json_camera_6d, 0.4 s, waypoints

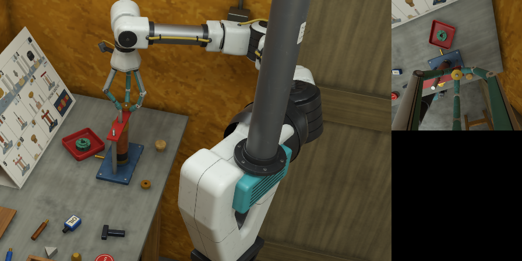R -202 -72 1694, -7 75 66, 88 -26 40, 23, tips 0 -18 199, 16 9 200, -15 9 199. Base. Camera 2078, 8 -75 -66
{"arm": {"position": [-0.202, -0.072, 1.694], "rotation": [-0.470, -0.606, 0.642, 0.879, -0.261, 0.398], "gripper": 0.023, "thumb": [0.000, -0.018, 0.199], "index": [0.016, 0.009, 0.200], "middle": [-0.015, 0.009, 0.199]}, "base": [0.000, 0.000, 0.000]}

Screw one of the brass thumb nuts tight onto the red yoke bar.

{"arm": {"position": [-0.202, -0.072, 1.694], "rotation": [-0.425, -0.621, 0.658, 0.902, -0.230, 0.365], "gripper": 0.009, "thumb": [0.000, -0.003, 0.193], "index": [-0.006, -0.003, 0.190], "middle": [0.005, -0.001, 0.191]}, "base": [0.000, 0.000, 0.000]}
